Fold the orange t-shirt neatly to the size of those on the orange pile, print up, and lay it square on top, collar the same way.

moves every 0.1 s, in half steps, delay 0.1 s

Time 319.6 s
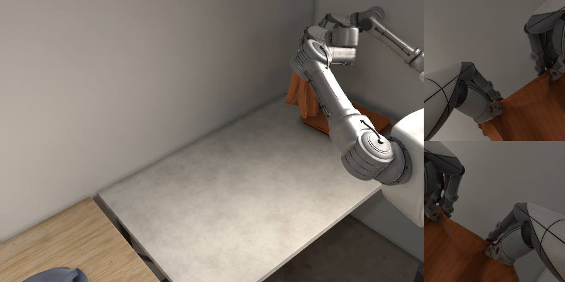C537 R608694695449581527434443549002t516536635i525554636m502554635r488551631e700705607 L587694672467582547556557440000t516462635i526446636m505445637r489448631e567654559

Rt506544478 Lt506457478 B502503483
Rt506544478 Lt506457478
Rt506544478 Lt506457478
Rt506544478 Lt506457478
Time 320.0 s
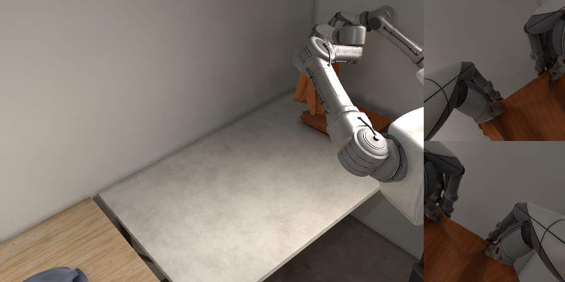C537 R613694696450582529436443551002t516536635i525554636m502554635r488551631e703705606 L592694674469582548555557439000t516462635i526446636m505445637r489448631e569654561

Rt506544478 Lt506457478
Rt506544478 Lt506457478
Rt506544478 Lt506457478
Rt506544478 Lt506457478
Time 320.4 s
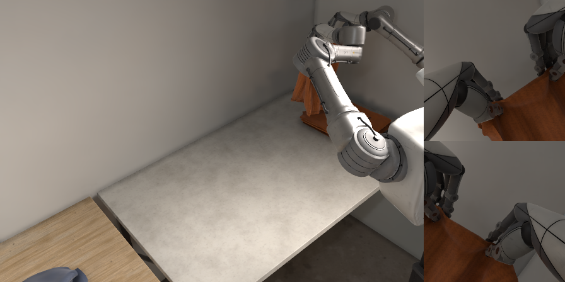C537 R613694696450582529436443551002t516536635i525554636m502554635r488551631e703705606 L592694674469582548555557439000t516462635i526446636m505445637r489448631e569654561

Rt506544478 Lt506457478
Rt506544478 Lt506457478
Rt506544478 Lt506457478
Rt506544478 Lt506457478
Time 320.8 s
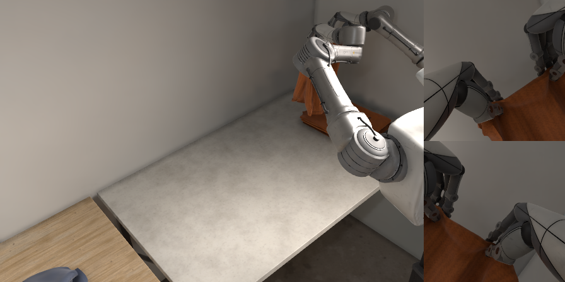C537 R613694696450582529436443551002t516536635i525554636m502554635r488551631e703705606 L592694674469582548555557439000t516462635i526446636m505445637r489448631e569654561

Rt506544478 Lt506457478
Rt506544478 Lt506457478
Rt506544478 Lt506457478
Rt506544478 Lt506457478
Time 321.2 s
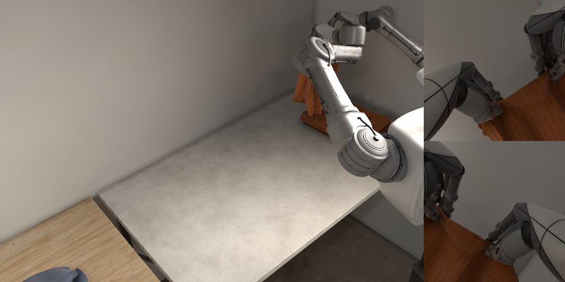C537 R613694696450582529436443551002t516536635i525554636m502554635r488551631e703705606 L592694674469582548555557439000t516462635i526446636m505445637r489448631e569654561

Rt506544478 Lt506457478
Rt506544478 Lt506457478
Rt506544478 Lt506457478
Rt506544478 Lt506457478
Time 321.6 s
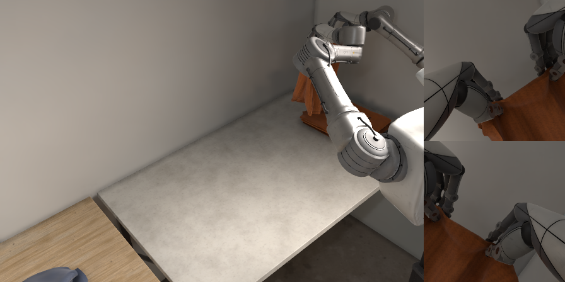C537 R613694696450582529436443551002t516536635i525554636m502554635r488551631e703705606 L592694674469582548555557439000t516462635i526446636m505445637r489448631e569654561

Rt506544478 Lt506457478
Rt506544478 Lt506457478
Rt506544478 Lt506457478
Rt506544478 Lt506457478
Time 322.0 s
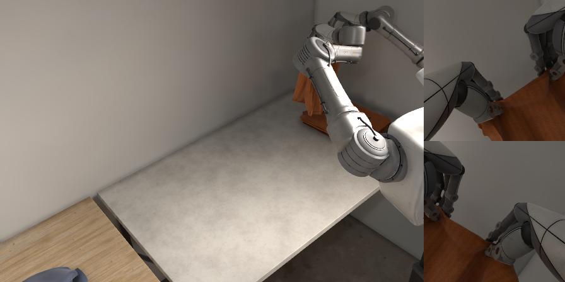C537 R613694696450582529436443551002t516536635i525554636m502554635r488551631e703705606 L592694674469582548555557439000t516462635i526446636m505445637r489448631e569654561

Rt506544478 Lt506457478
Rt506544478 Lt506457478
Rt506544478 Lt506457478
Rt506544478 Lt506457478
Rt506544478 Lt506457478
Rt506544478 Lt506457478
Rt506544478 Lt506457478
Rt506544478 Lt506457478
Rt506544478 Lt506457478
Rt506544478 Lt506457478
Rt506544478 Lt506457478
Rt506544478 Lt506457478
Rt506544478 Lt506457478
Rt506544478 Lt506457478
Rt506544478 Lt506457478
Rt506544478 Lt506457478
Rt506544478 Lt506457478
Rt506544478 Lt506457478
Rt506544478 Lt506457478
Rt506544478 Lt506457478
Rt506544478 Lt506457478
Rt506544478 Lt506457478
Rt506544478 Lt506457478
Rt506544478 Lt506457478
Rt506544478 Lt506457478
Rt506544478 Lt506457478
Rt506544478 Lt506457478
Rt506544478 Lt506457478
Rt506544478 Lt506457478
Rt506544478 Lt506457478
Rt506544478 Lt506457478
Rt506544478 Lt506457478
Rt506544478 Lt506457478
Rt506544478 Lt506457478
Rt506544478 Lt506457478
Rt506544478 Lt506457478
Rt506544478 Lt506457478
Rt506544478 Lt506457478
Rt506544478 Lt506457478
Rt506544478 Lt506457478
Rt506544478 Lt506457478
Rt506544478 Lt506457478
Rt506544478 Lt506457478
Rt506544478 L498498498t506457478
R498496504502502502500t506544478 L496496504502502502500t506457478
R495496512504504504500t506544478 L493496512504504504500t506457478
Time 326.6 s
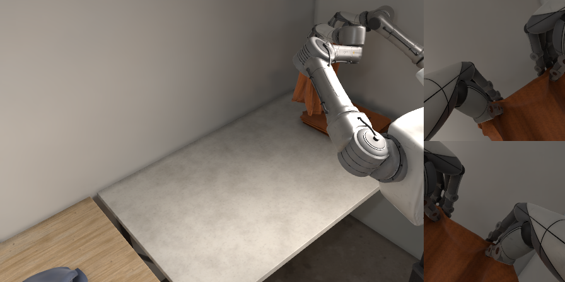C537 R613694696450581529436442551002t516536635i526554636m502554635r488551631e703705606 L592694674469582549554557439000t516462635i526446636m505445637r489449631e569654561

R495496516504504504500t506544478 L491496520506504504500t506457478
R495496520506504504500t506544478 L489498524506504504500t506457478
R493496522506504506500t506544478 L489496526506504504500t506457478
R491498524506506506500t506544478 L489498528506504506500t506457478
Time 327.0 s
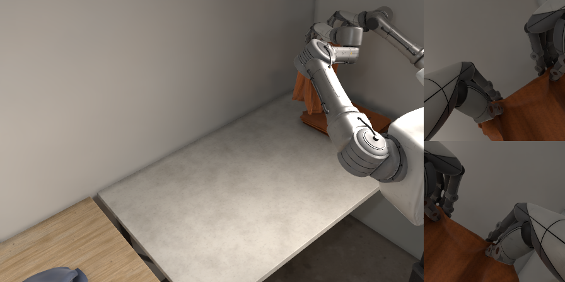C537 R612694701448579533439439551002t516536635i526554636m502554635r488551631e699705606 L590694680467579552551561439000t516462635i526446636m505445637r489449631e571658563

R489498526508506506500t506544478 L487498527508506506500t506457478
R489498526508506506500t506544478 L485498529508506506500t506457478
R487498527508506506500t506544478 L483498531508506506500t506457478e524532511
R487498527508506506500t506544478 L483500531508506506500t506457478
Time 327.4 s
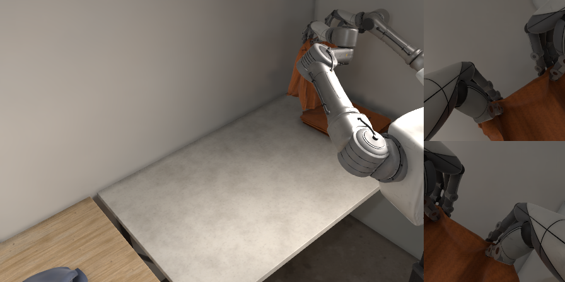C537 R610694708446575538444434550002t516536635i526554636m502554635r488551631e694704607 L588694687466575556546566440000t516462635i526446636m505445637r489449631e573663564

R487502529508504506500t506544478 L481504531510506506500t506457478
R485508527508504506500t506544478 L481508531510504506500t506457478
R483508523508504506500t506544478 L481510527508504504500t506458478
R485514515506504504500t506544478 L483514519506504504500t506458478
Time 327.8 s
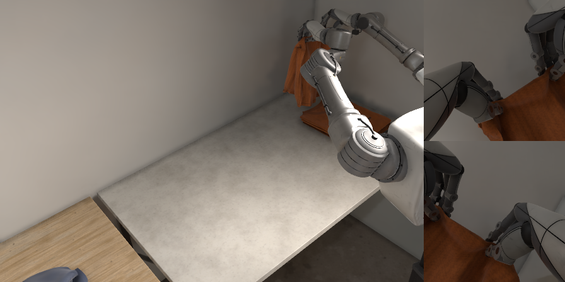C537 R607695715443570543449429548002t516536635i526554636m502554635r488551631e687701607 L584695695464570561541571442000t517462635i526446636m505444637r489449631e578671566

R488518509t506544478 L485520511t506458478
R490524504502502500500t506544478 L488526505t506458478
R494526498t506544478 L494526500t506458478
R500524494t506544478 L496526494502500500500t506458478
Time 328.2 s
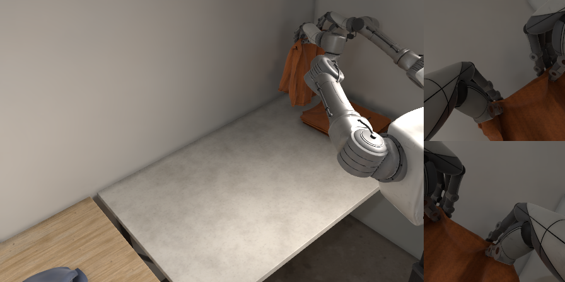C537 R604700719443568546450427547002t516536635i526554636m502554635r488551631e683701606 L581700699464569563539572443000t517462635i526446636m505444637r489449631e580678567

R500522492t506544478 L498520490t506458478
R500516490t506544478 L498518490t506458478
R501506488t506544478 Lt506458478
R500498490t506544478 L498502492t506458478
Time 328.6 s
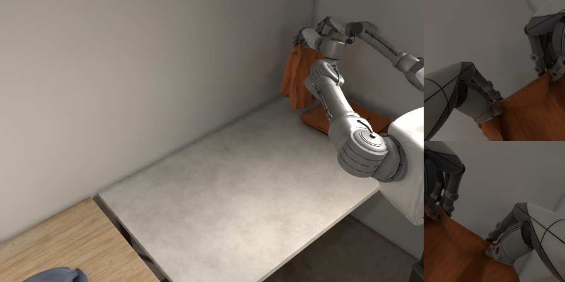C537 R604705719443568546450427547002t516536635i526554636m502554635r488551631e683703606 L582705699464568564539573444000t517462635i526446636m505444637r489449631e580681567

Rt506544478 Lt506458478
Rt506544478 Lt506458478
Rt506544478 Lt506458478
Rt506544478 Lt506458478
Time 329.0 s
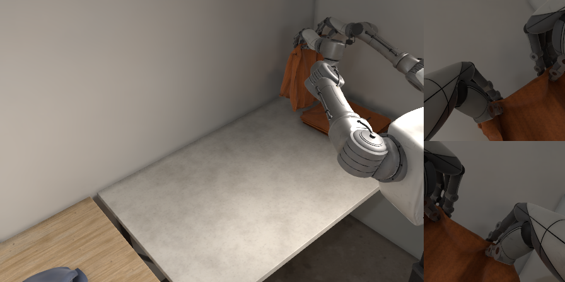C537 R605705719443568546450427547002t516536635i526554636m502554635r488551631e683703606 L582705699464568564539573444000t517462635i526446636m505444637r489449631e580681567

R501496488t506544478 L498496490t506458478
R501496486t506544478 L499496488t506458478
Rt506544478 Lt506458478
Rt506544478 L498496490t506458478
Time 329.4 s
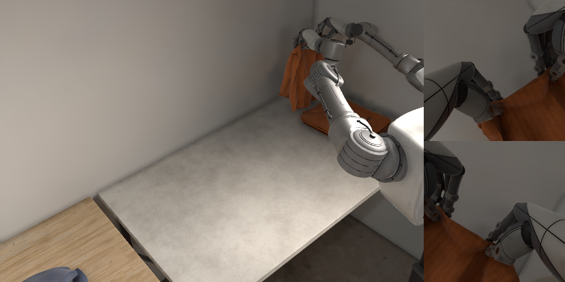C537 R605705718443568546450427547002t516536635i526554636m502554635r488551631e684704606 L582705699464568564539573444000t517462635i526446636m505444637r489449631e579680567

R500496492t506544478 Lt506458478
Rt506544478 Lt506458478
Rt506544478 Lt506458478
R502502490t506544478 L500502490t506458478
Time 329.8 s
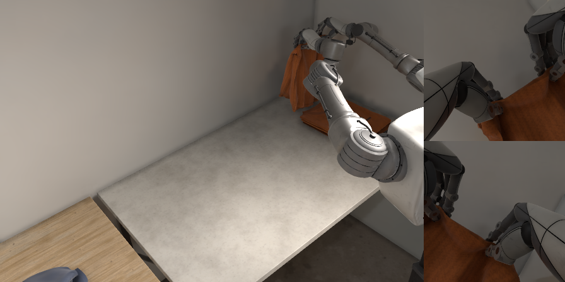C537 R605705718443568546450427547002t516536635i526554636m502554635r488551631e684704606 L582705698464568564539573444000t517462635i526446636m505444637r489449631e579680567

R505510484t506544478 L503512486t506458478e506506500
R509516480t506544478 L507518480t506458478e500504500
R513518477t506544478 L511518476t506458478
R517516471t506544478 L515518473t506458478
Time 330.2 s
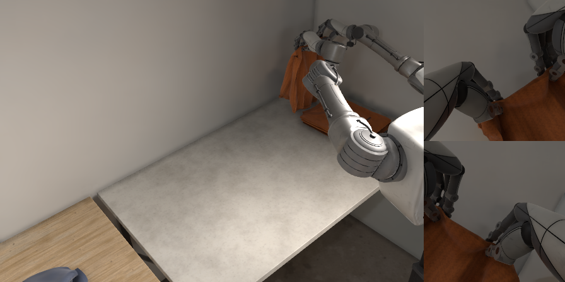C537 R606708716443568546450427547002t516536635i526554636m502554635r488551631e688710605 L583708697464568564539573444000t517462635i526446636m505444637r489449631e577678567

R521514467498500500500t506544478 L519516469498500498500t506458478
R524512463t506544478 L524512465496500498500t506458478
R526512461498500498500t506544478 L524510463496500498500t506458478
R528510461498500498500t506544478 L526512461496500498500t506458478
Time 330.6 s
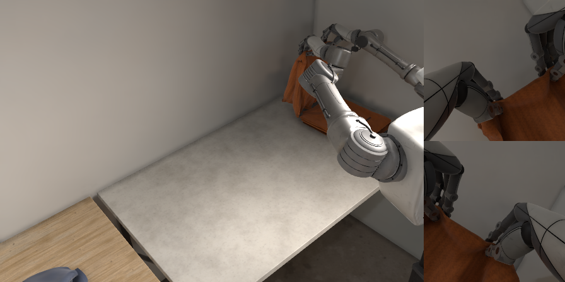C537 R611711710444569545450428548002t516536635i526554636m502554635r488551631e696719602 L588711691465569563540572443000t517462635i526446636m505444637r489449631e573675566

R528510461496500498500t506544478 L528512461t506458478e498492498
R528512459t506544478 L530512459498500498500t506458478e504488500
R530512457498498498500t506544478 L530512459496500498500t506458478e498494498
R530514457498498498500t506544478 L530516457496500498500t506458478e498502500
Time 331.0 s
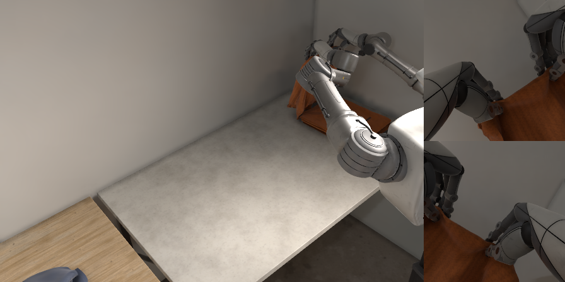C537 R618714703445571544449430549002t516536635i526554636m502554635r488551631e705727599 L594715683466571562541570442000t517462635i526446636m505444637r489449631e572672565

R530518457496500498500t506544478 L530518457496500498500t506458478e502506502
R530520459496500498500t506544478 L530520459496500498500t506458478e502506500
R530522459496498498500t506544478 L530522459496500498500t506458478e506508502
R528524459496498496500t506544478 L530524459496500496500t506458478e508506502
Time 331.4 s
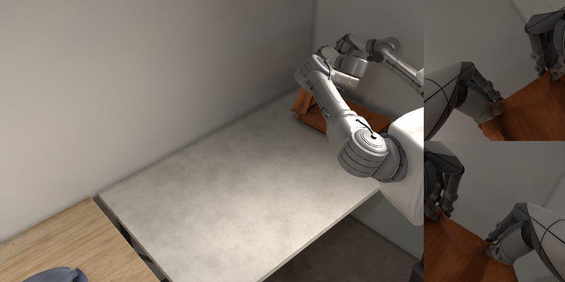C537 R624719695446573543448432551002t516536635i526554636m502554635r488551631e713733594 L601719675467573560542568440000t517462635i526446636m505444637r489449631e571672565

R530526459496500496500t506544478 L530526459494500496500t506458478
R528526461496500496500t506544478 L528528461494500496500t506457478
R526528463496500498500t506544478 L528530463t506457478
R526532465496500498500t506544478 L526532465498500498500t506457478
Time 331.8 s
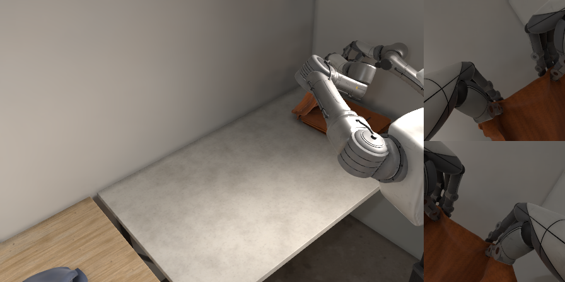C537 R631725687448575541446434552002t516536635i526554636m502554635r488551631e721739589 L607725667469576558544565438000t517462635i526446636m505444637r489449631e572673566

R526532465496500498500t506544478 L526532465496500498500t506458478e516518505
R525530467t506544478 L523532467t506457478e512516503
R523530467498498498500t506544478 L523530467498500498500t506457478e512516503
R519532469496498498500t506544478 L521532469498500498500t506457478
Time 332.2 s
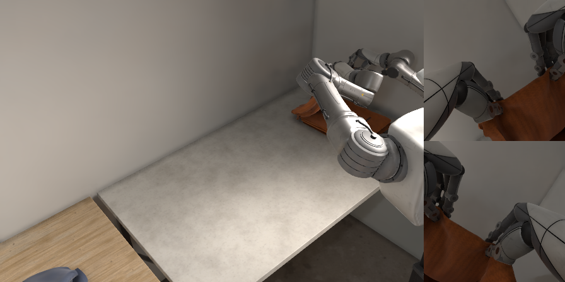C537 R637732680449577539445436554002t516536635i526554636m502554635r488551631e727744583 L613733661470577556544563437000t516462635i526446636m505444637r489449631e573676566

R519532471496500498500t506544478 L519530473496500498500t506457478
R519530473498500498500t506544478 L517530473t506457478
R517528475498500498500t506544478 L517526475498500498500t506457478
R515524477498500498500t506544478 L517526475498500498500t506457478
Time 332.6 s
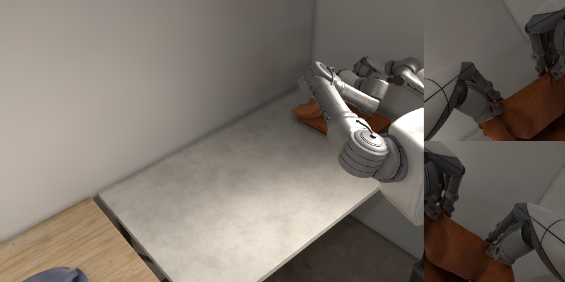C537 R641739675450578538444438555002t516536635i526554636m502554635r488551631e732747577 L618739655471578555545562436000t516462635i526446636m505444637r489449631e575680566

R515522479498500498500t506544478 L515524477t506457478
R515520479498500498500t506544478 L513520481498500500500t506457478
R513518481498500498500t506544478 L513518483t506457478e516510503
R509512486t506544478 L509512484498500498500t506457478
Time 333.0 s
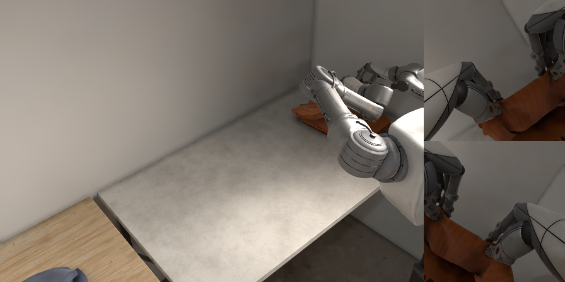C537 R645745671451579537443439556002t516536635i526554636m502554635r488551631e735750573 L621745651472579554546561435000t516462635i526446636m505444637r489449631e577683567

R502502492t506544478 L504504490t506457478
Rt506544478 L498498496t506457478
R498498496t506544478 Lt506457478
Rt506544478 Lt506457478
